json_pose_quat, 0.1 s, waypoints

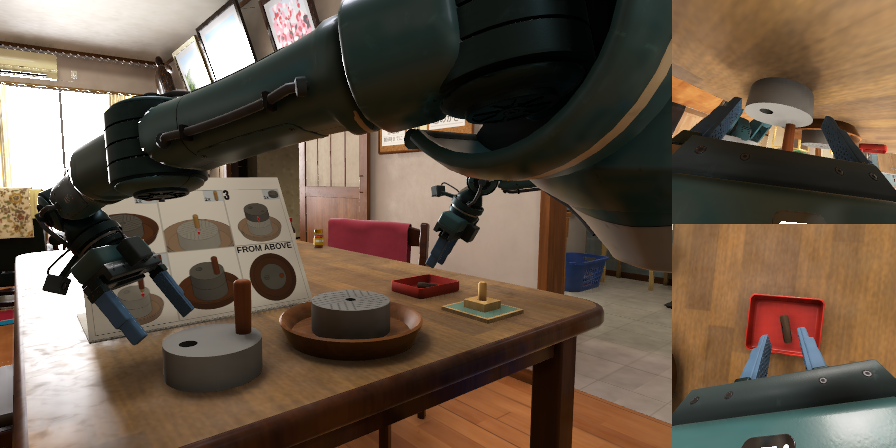R 575 -302 797, 47 14 -87, 31 -95 1, 38. L 518 314 788, -47 -45 -76, 69 -72 0, 110. Base. Camera -124 472 978, 81 -58 -10, -58 -82 -1
{"right": {"position": [0.575, -0.302, 0.797], "rotation": [0.032, -0.956, -0.151, -0.250], "gripper": 0.038}, "left": {"position": [0.518, 0.314, 0.788], "rotation": [0.130, 0.869, 0.351, -0.323], "gripper": 0.110}, "base": [0.000, 0.000, 0.000]}

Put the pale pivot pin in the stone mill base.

{"right": {"position": [0.465, -0.277, 0.819], "rotation": [0.004, -0.985, -0.158, -0.067]}, "left": {"rotation": [0.130, 0.872, 0.348, -0.320]}}
